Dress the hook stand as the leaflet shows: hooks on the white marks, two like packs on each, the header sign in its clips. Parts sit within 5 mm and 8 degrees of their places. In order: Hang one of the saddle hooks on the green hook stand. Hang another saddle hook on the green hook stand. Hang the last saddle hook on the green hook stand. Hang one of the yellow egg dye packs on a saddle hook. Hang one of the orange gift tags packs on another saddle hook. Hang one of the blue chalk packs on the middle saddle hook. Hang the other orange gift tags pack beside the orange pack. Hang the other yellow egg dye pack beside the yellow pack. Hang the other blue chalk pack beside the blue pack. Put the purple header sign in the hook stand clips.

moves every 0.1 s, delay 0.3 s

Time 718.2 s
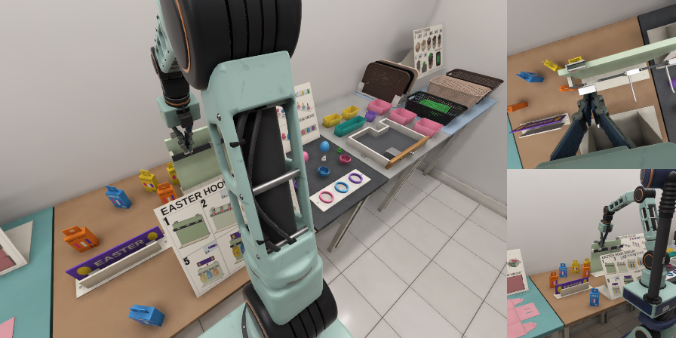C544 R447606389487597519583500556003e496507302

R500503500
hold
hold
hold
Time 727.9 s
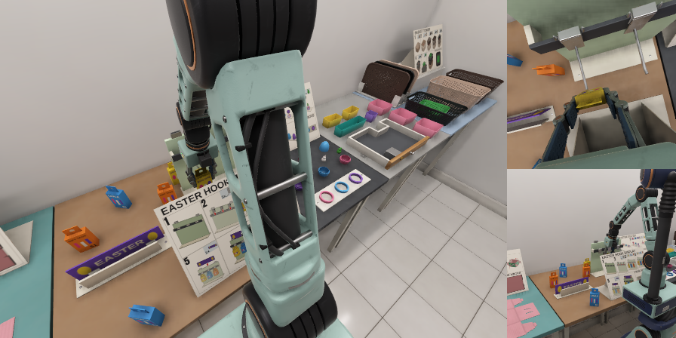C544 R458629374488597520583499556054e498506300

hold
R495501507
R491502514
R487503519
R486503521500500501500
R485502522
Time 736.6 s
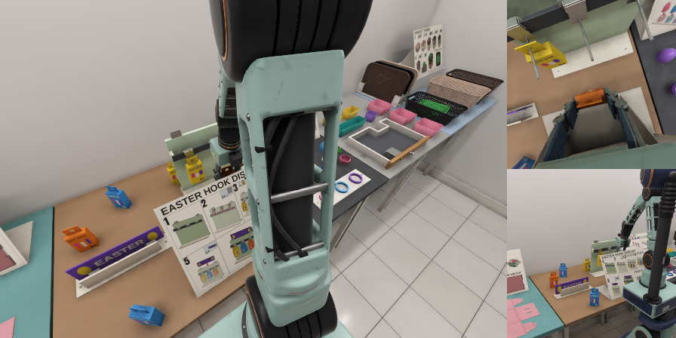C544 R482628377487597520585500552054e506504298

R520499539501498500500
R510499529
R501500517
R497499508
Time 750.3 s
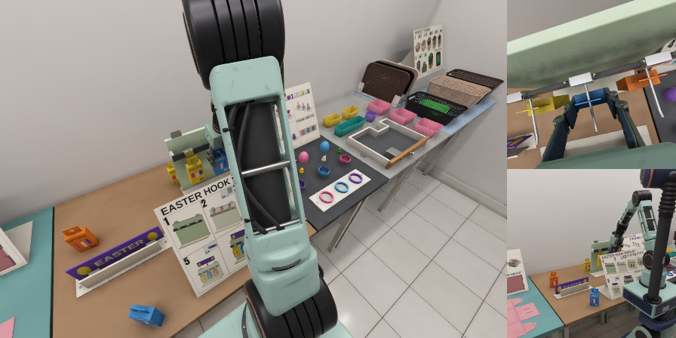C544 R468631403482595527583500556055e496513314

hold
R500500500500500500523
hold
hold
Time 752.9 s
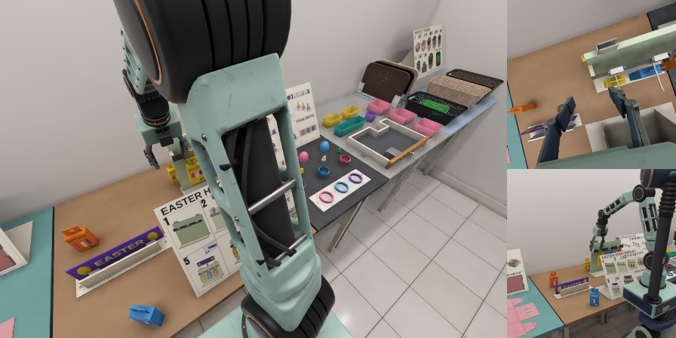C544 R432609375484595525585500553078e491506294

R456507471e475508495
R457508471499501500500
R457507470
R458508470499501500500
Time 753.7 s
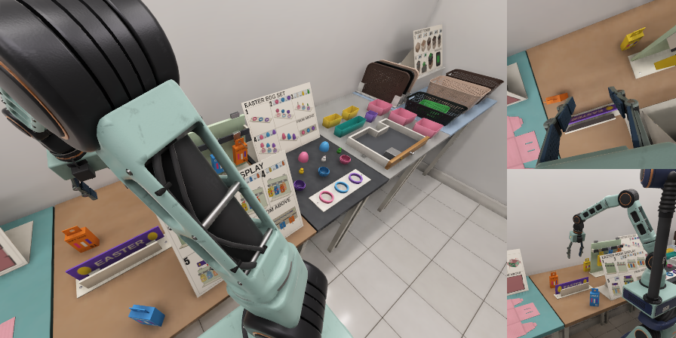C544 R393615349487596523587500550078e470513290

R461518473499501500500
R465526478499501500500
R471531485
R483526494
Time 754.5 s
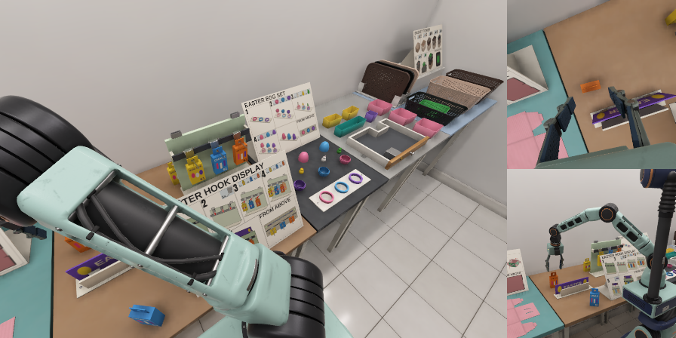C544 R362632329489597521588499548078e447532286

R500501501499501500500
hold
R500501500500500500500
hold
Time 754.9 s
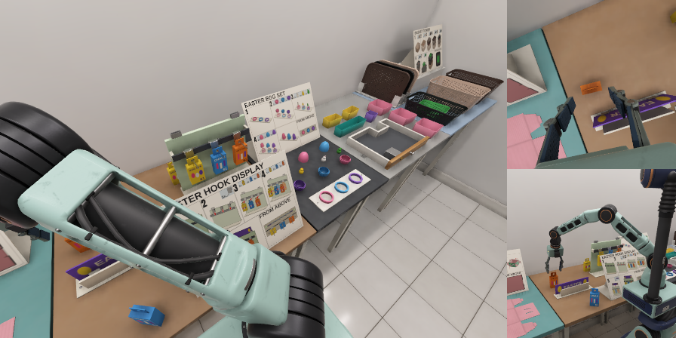C544 R362635330489597521588500548078e446533287

hold
R499511502
R498523504501500500500
R497533506
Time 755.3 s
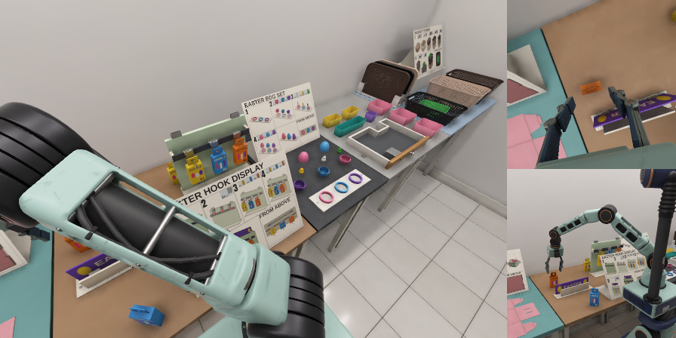C544 R362635330489597521588500548078e445533287

R497535507
R497530506
R497520504
R499509502
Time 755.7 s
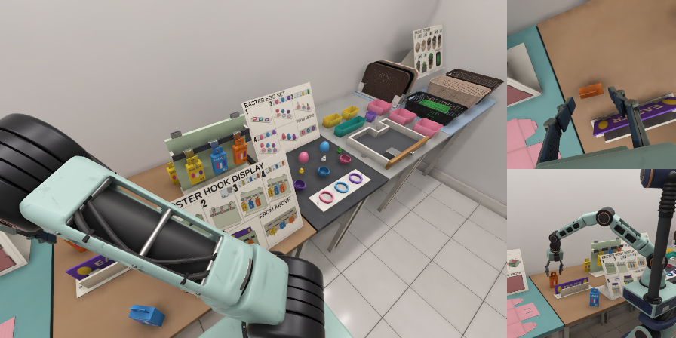C544 R361644331489597522588499548078e442537288

hold
hold
R500500500
R500500500500500500471
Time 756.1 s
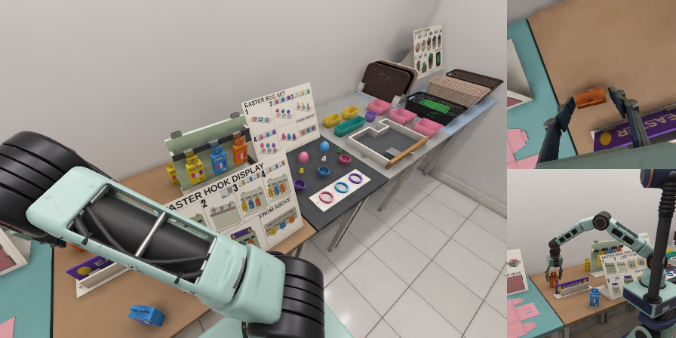C544 R360653333489597522588500548078e439543290

hold
hold
hold
hold
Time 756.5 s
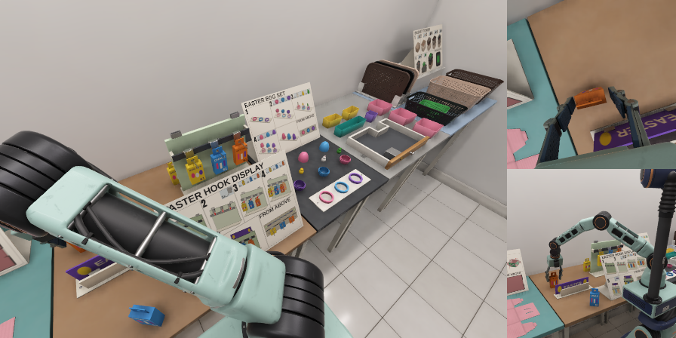C544 R360653333489597522588500548075e439543290

hold
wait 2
R501489501
R505476503
R516466508500499500500
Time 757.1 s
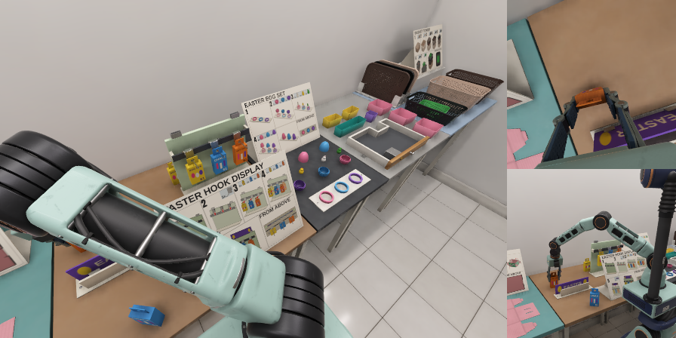C544 R360653333489597522588500548054e439543290

R527464513
R533465517
R535467519
R536469521500499499500
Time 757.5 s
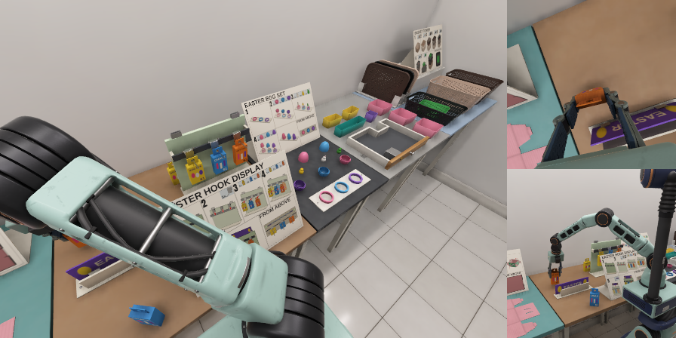C544 R363644335488597522588500548054e444536290

R537470521
R538472521
R538472521
R538473522500499499500
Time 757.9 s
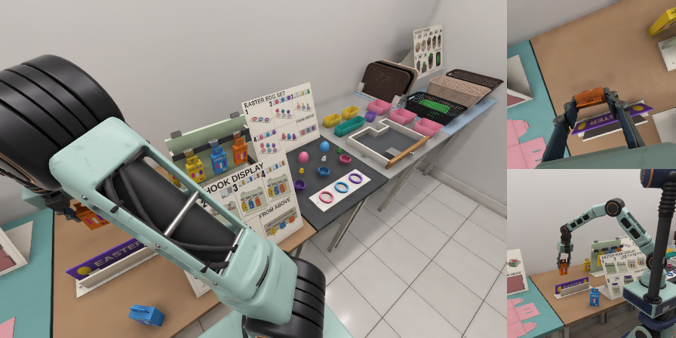C544 R379629343488597522587500549054e457523292

R539474523
R540476523
R540476523
R540477523500499500500
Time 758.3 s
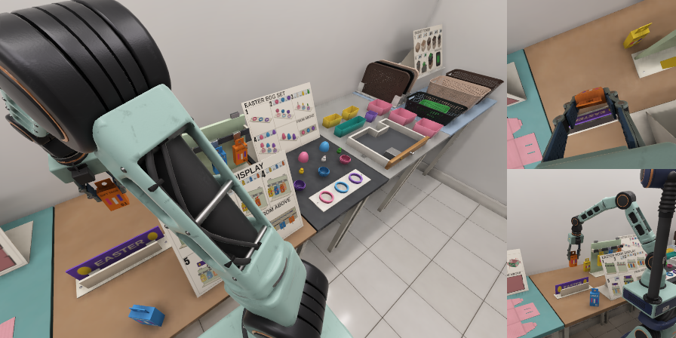C544 R396617353488597521587500550054e471514293

R540478523
R542480523
R542481523500499499500
R542482522
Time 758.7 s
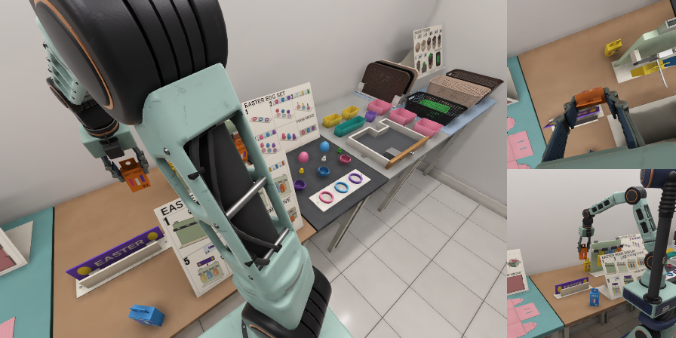C544 R413607363487597521586500551054e483508293

R544483522
R545486522
R546488523
R546491522500499499500
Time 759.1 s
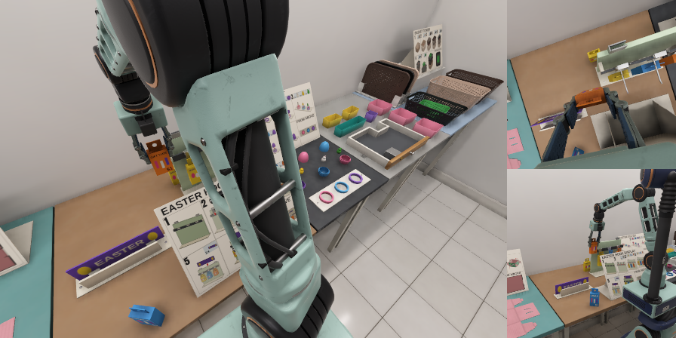C544 R432598373487597521585500552054e493505292

R547493521
R547497519500499500500
R549501517
R549507515
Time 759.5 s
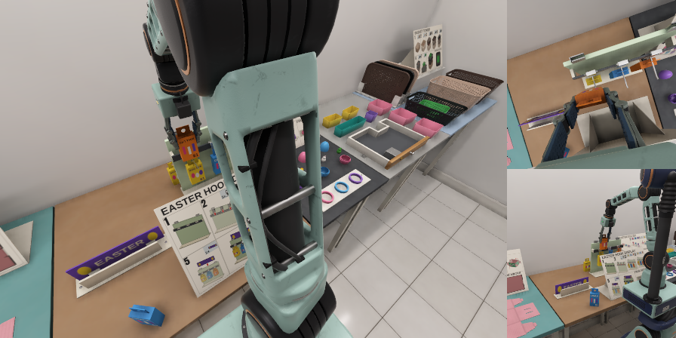C544 R452593382488597520585500553054e499503292

R548512514500500499500
R546519511
R545525508
R540530504501499500500
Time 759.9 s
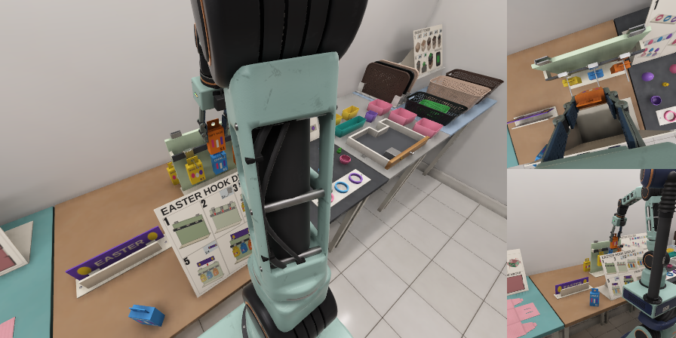C544 R474593390487597520584500554054e503503294

R535536502
R529541502500500499500
R522544503
R509543510500499499500e492513528
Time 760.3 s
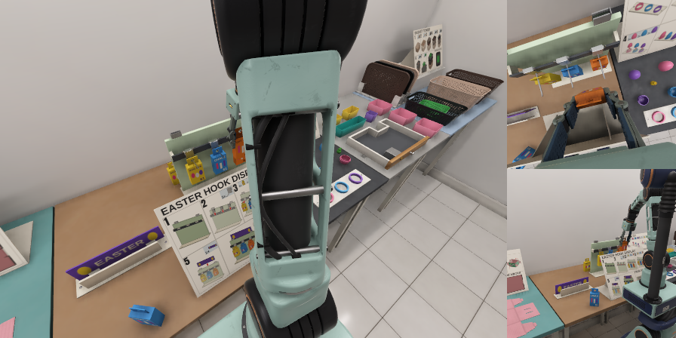C544 R493604393487597520584500555054e506504298

R498536517
R492522517
R492507513
R494501508
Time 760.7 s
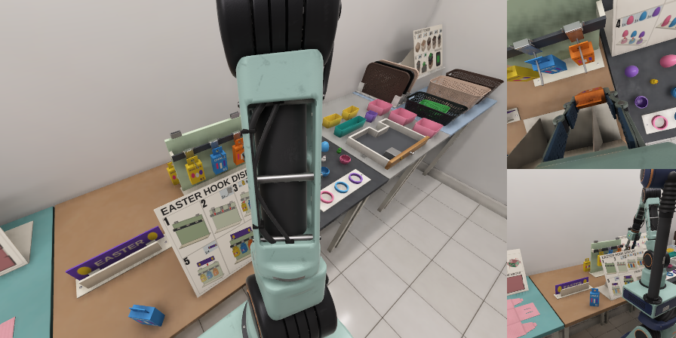C544 R502622396487597519583500555054e505508308

R497500505
hold
R499499500500500501500
hold
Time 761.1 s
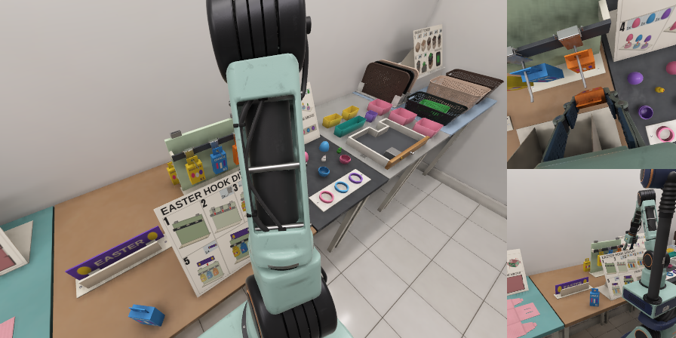C544 R499628402488597520583499556054e502512315

R500500500
hold
hold
R495502506
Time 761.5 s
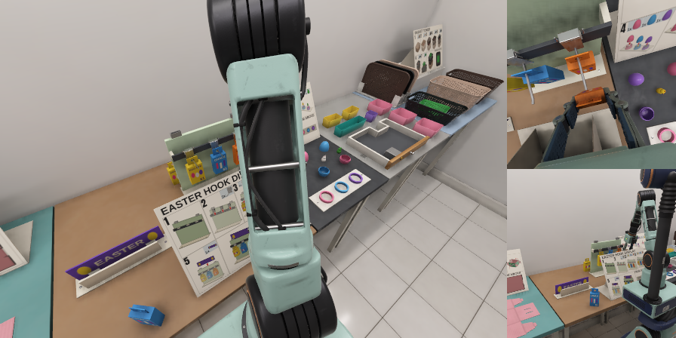C544 R499628402487597520583500556054e502512316

R490503512
R487503517
R487504519501500501500
R489504517
R492505512
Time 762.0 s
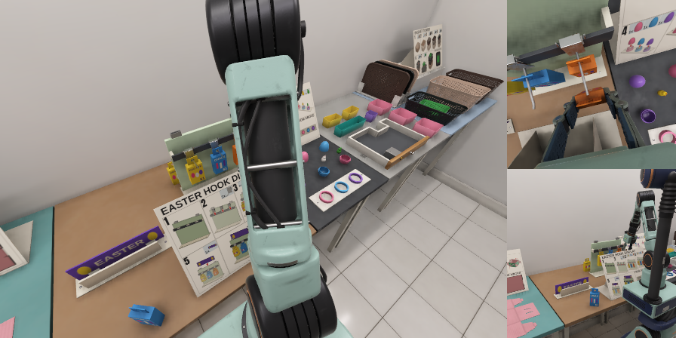C544 R497629405487597519583500556054e501513318

R496503506
hold
hold
hold
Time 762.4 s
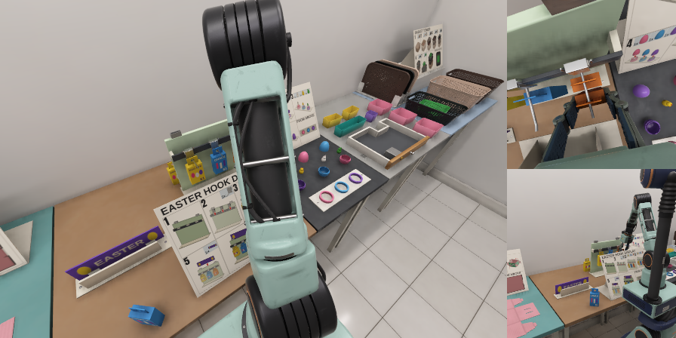C544 R492631412486597520583501556054e499517323

R500500500500500500524
hold
hold
hold
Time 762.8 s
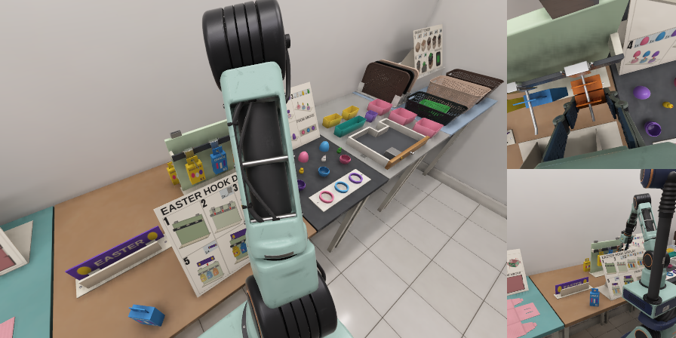C544 R492631412486597520583500556054e499518324

hold
hold
hold
hold
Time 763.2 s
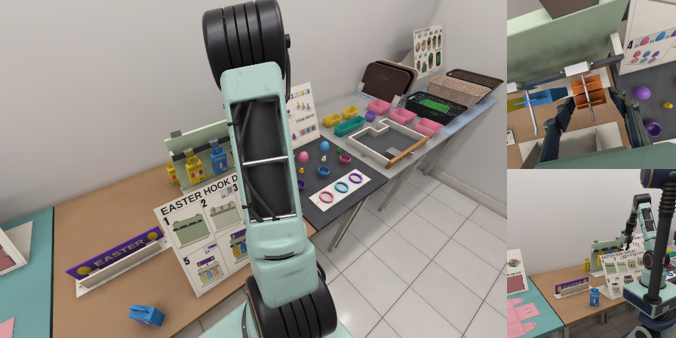C544 R492631412486597520583500556078e499518324

R501488497500500500522
R503474495
R505460492
R504453492
R494452497498500499500
R482454504497500498500
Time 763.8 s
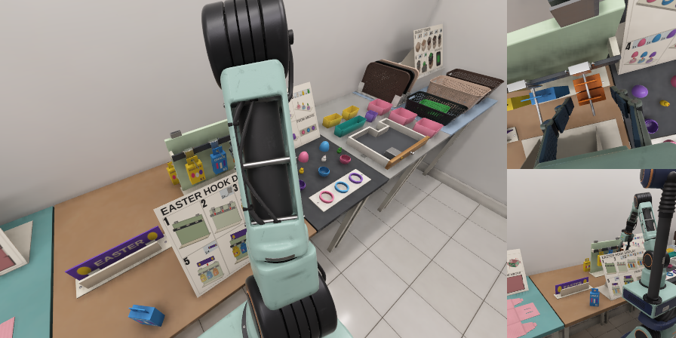C544 R493625411486597520583500556091e499515320

R470461509497500498500
R462467512498500498500
R456474513498499498500
R452480513497500499500
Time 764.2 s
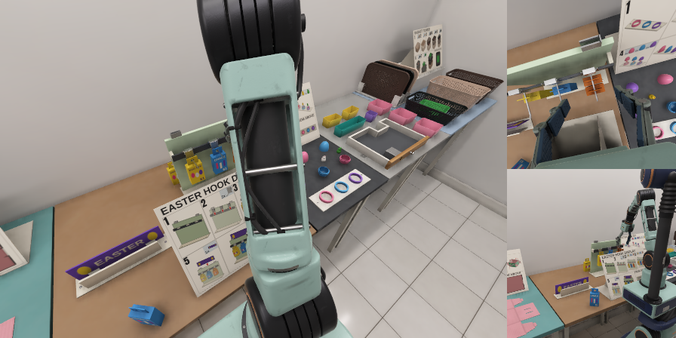C544 R490605410487597519583500555100e500511313

R450486512497500499500
R449491510498500498500
R447497507498500499500
R447503505498500499500
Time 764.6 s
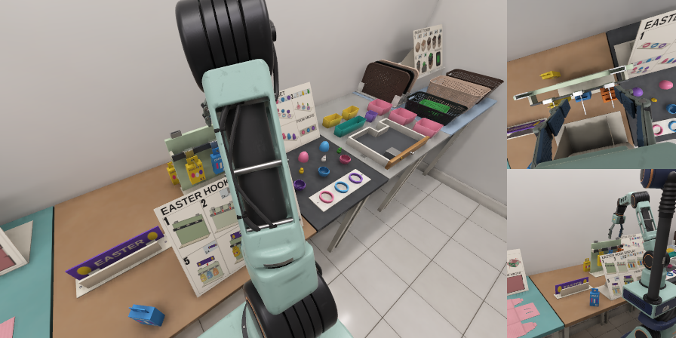C544 R472592415490598515583500555100e493516318

R449510502498500499500
R449517498498500499500
R453523494498500499500
R457528491498500499500
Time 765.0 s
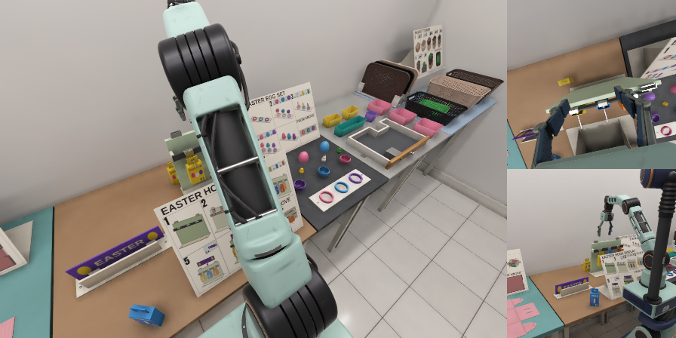C544 R450590419493599512584499555100e482526327

R463534488498500499500
R468538486498500499500
R475543486498500499500e481512495
R480546487498500499500
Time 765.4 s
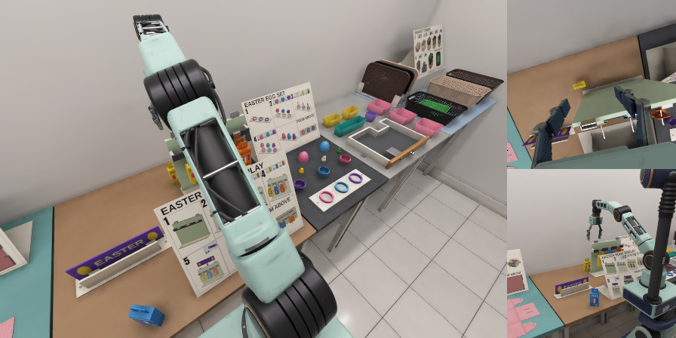C544 R429599416496600508584499555100e471538333

R487547489498500499500
R493545493498500499500
R497533497
R499519499
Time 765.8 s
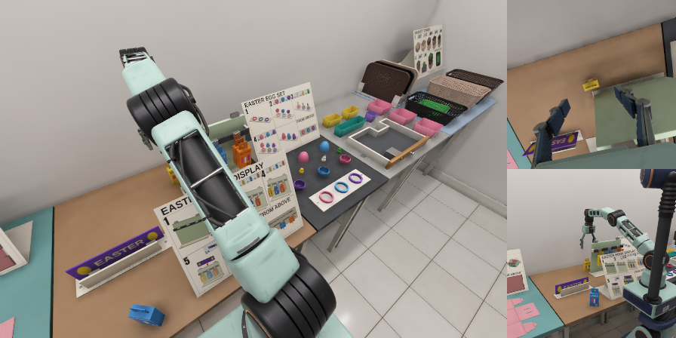C544 R417618410498600505584499555100e463545331

R500509500
R500505500
R500503500
hold
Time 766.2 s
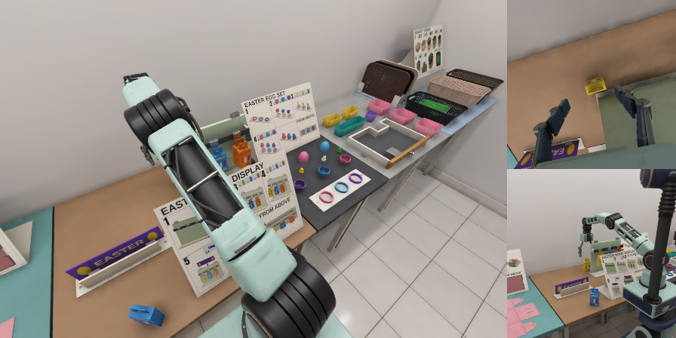C544 R415633408499600503584499555100e460549332

hold
R500508500500501500500
R500517501
R499524500
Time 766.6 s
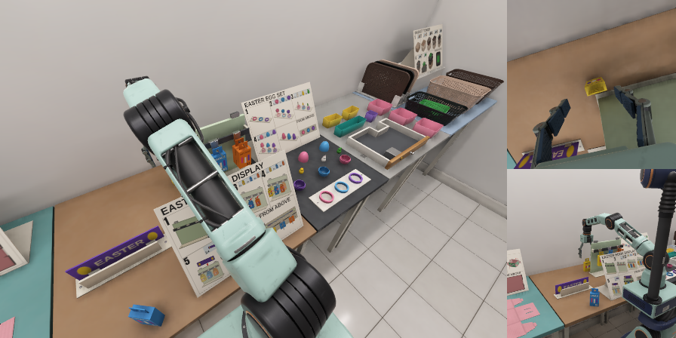C544 R415635408499600503584499555100e460549332

R500527500
R500528500
R500527501
R500523501
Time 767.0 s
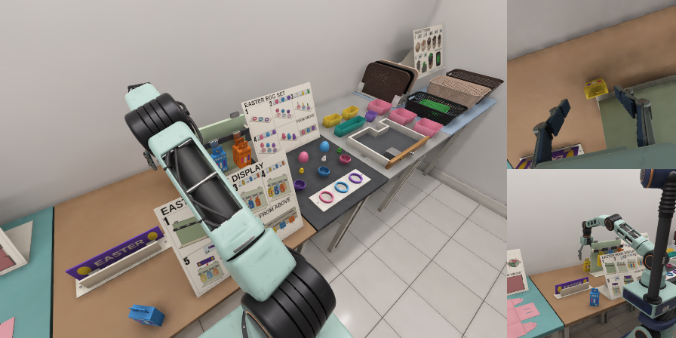C544 R415641408499600503584499554100e459552333

R500518500
R500510500
hold
hold
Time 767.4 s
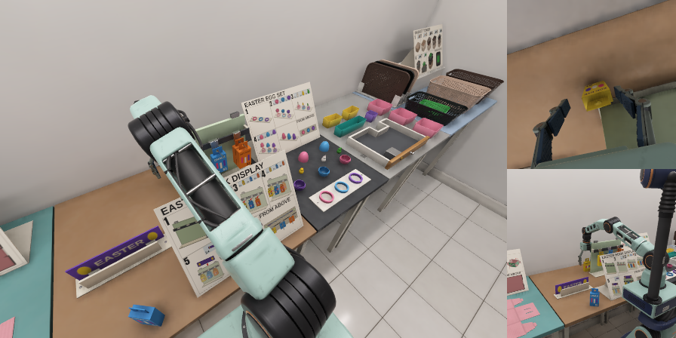C544 R415653408499600503584499554100e458557335

R500500500500501500460
R500500500500501500460
R500500500500500500460
R500500500500500500460
R500500500500500500467
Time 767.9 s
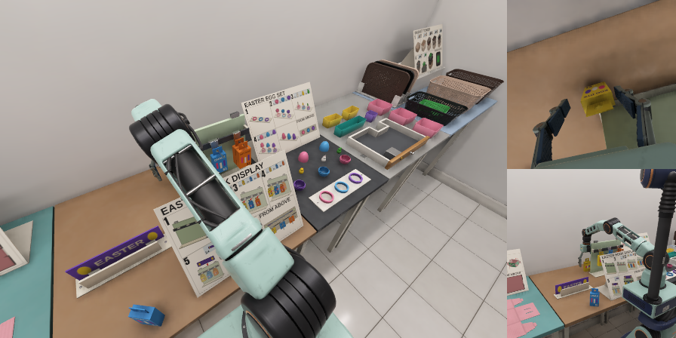C544 R415655409499600503584499554100e458558335

hold
hold
hold
hold
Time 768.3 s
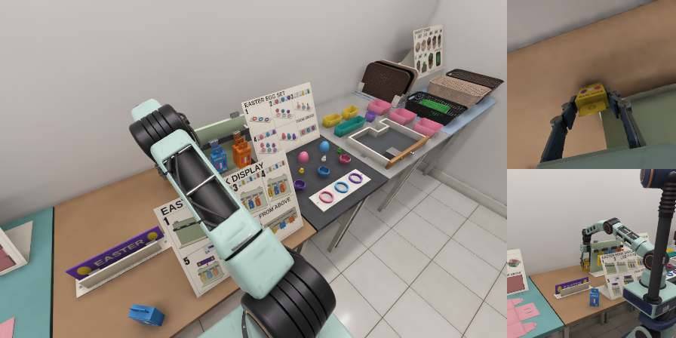C544 R415655409499600503585499553055e458558335

hold
R493491495
R485482489
R476480477
R472485467
R481488457
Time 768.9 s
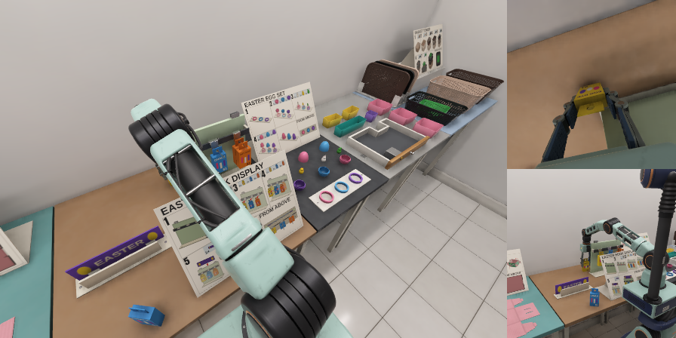C544 R414654408499600503585499553054e457557334

R496490452
R512490452e505458466
R525490457e512459469
R535490463498500500500e519461474
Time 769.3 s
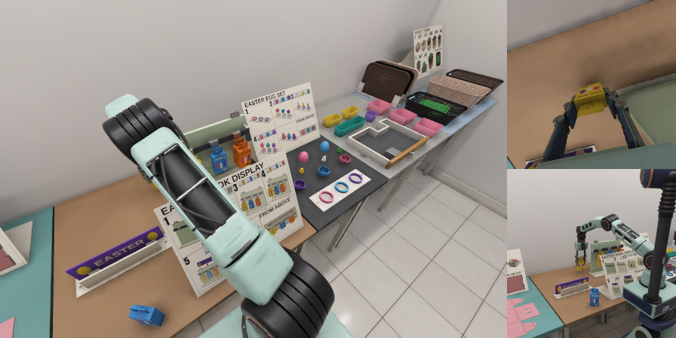C544 R404647394499600503585499553054e454549325

R541489467e524465478
R543489473499499499500
R546489478
R548488483
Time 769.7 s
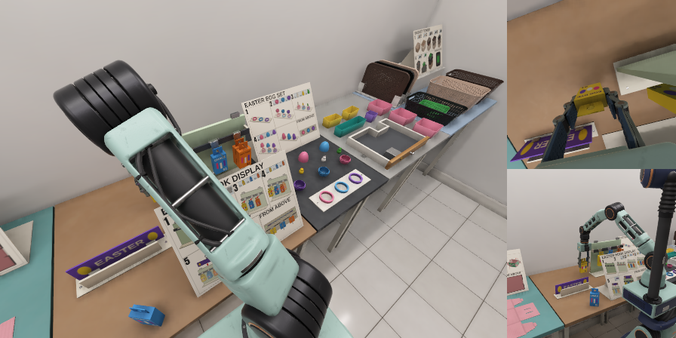C544 R413643375498600503584500554054e459530311

R551488489499499499500
R551488495
R549487503
R543487516500499499500
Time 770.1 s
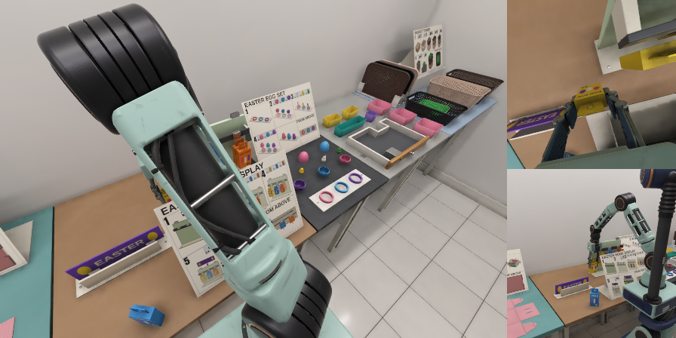C544 R433638364498600503584500554054e472516302

R533490526
R516494524
R503498517
R497499510
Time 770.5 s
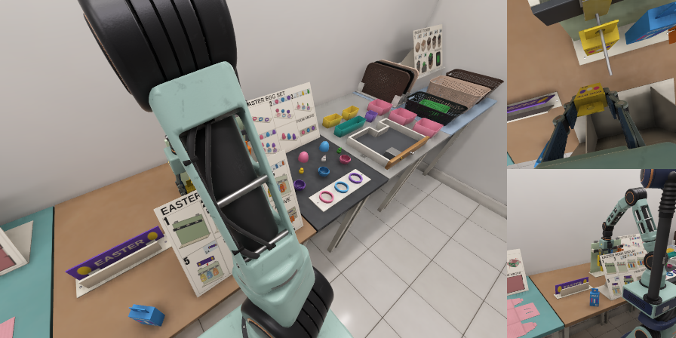C544 R454632366498600503583500556054e484510300

R497500505
R498500502
R499500501
hold
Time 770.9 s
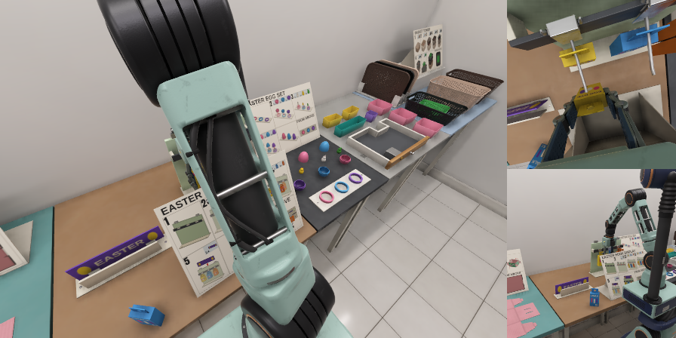C544 R458631374499600502583500556054e484511304

hold
R496501507
R491501514
R488502518
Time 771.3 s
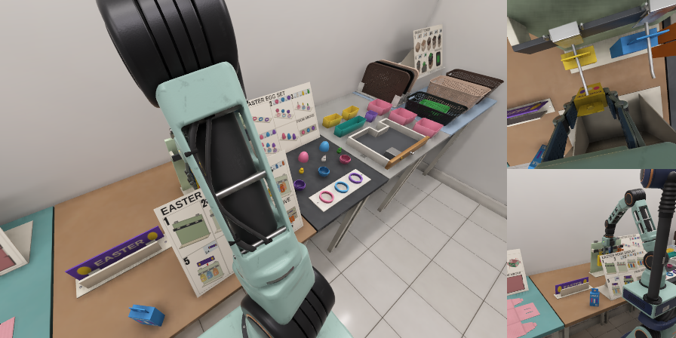C544 R458631374499600503583500556054e483512304

R488503519
R489504517
R491505513
R495503507
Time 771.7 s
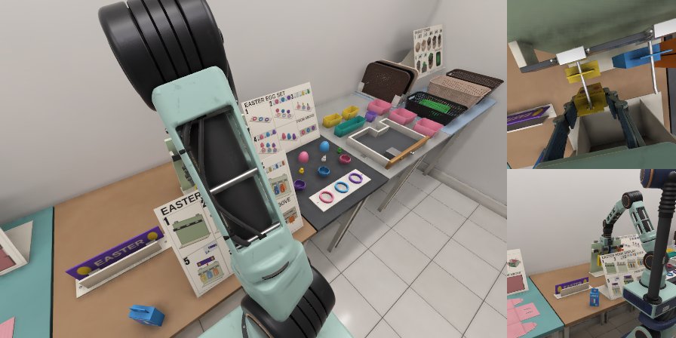C544 R454631380499600502583500556054e481514308

hold
hold
hold
R500500500500500500523
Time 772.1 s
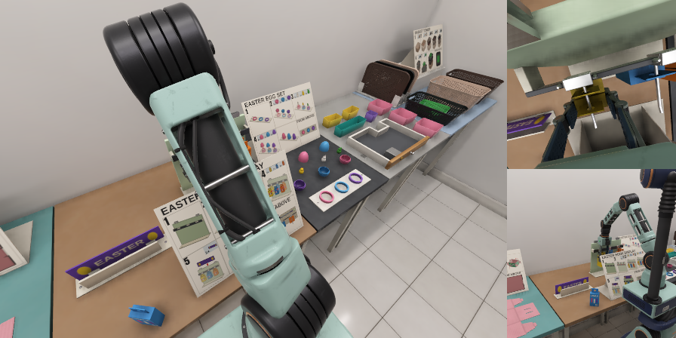C544 R451633385499600503583500556054e477518312

hold
hold
hold
hold
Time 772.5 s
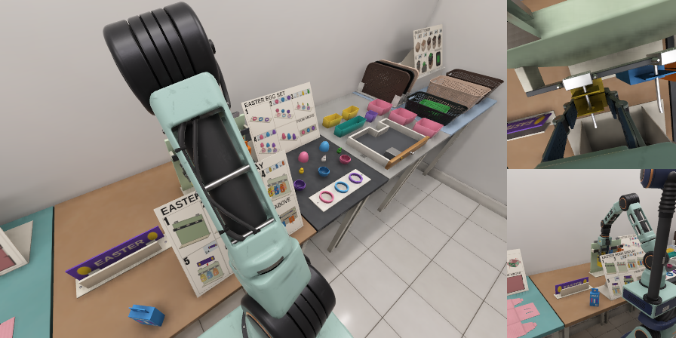C544 R451633385499600503583500556058e477518312

hold
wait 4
Re507498503
R500498500e511496504
R501487500e510494498
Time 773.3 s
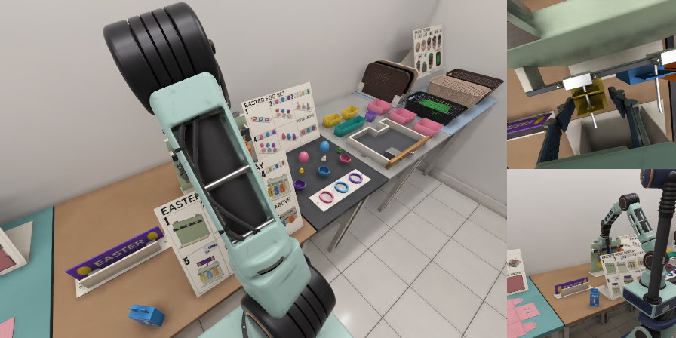C544 R451633385499600503583500556077e477518312

R500474499
R500460499
R499452498
R493453490501501500500
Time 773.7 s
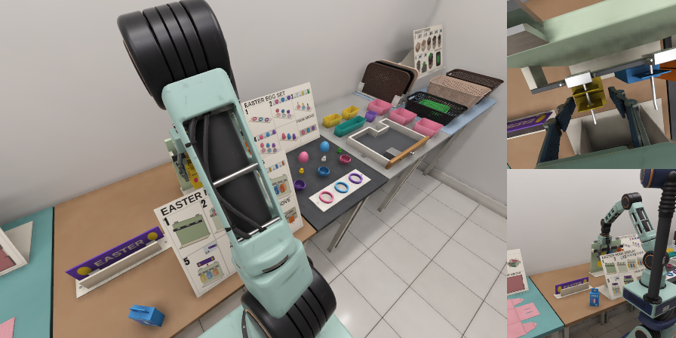C544 R451629385499600503583500556077e481517313

R484460480501503500500
R475473470502506500500
R470486464503509501500
R468496460504510501500
